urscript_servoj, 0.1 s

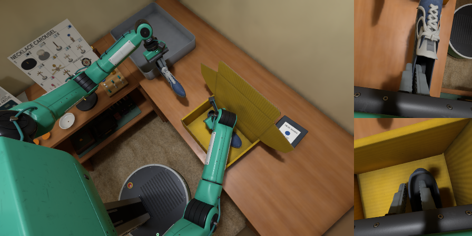R joints 40 -1 -43 59 -134 75 -53, 647 82 849, 2 44 -90, 100 -5 -1, 24. L joints 32 42 -16 84 68 -102 103, 611 403 995, 1 -38 -93, -100 -1 -1, 5. Torso joints 785. Base. Camera 427 -161 1724, 9 38 -92, 79 -59 -16
servoj([0.6994, -0.0209, -0.7578, 1.0351, -2.3303, 1.3027, -0.9196]) # right
rq_move(200) # right
servoj([0.5589, 0.7304, -0.2749, 1.4584, 1.1896, -1.7725, 1.8027]) # left
rq_move(244) # left
set_torso([0.785])
set_base([0.000, 0.000, 0.0000])

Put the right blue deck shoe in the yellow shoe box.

servoj([0.7008, 0.0000, -0.7558, 1.0791, -2.3228, 1.3315, -0.9030]) # right
servoj([0.5594, 0.7299, -0.2729, 1.4573, 1.1940, -1.7745, 1.8028]) # left
rq_move(255) # left
set_base([0.000, 0.000, 0.0004])
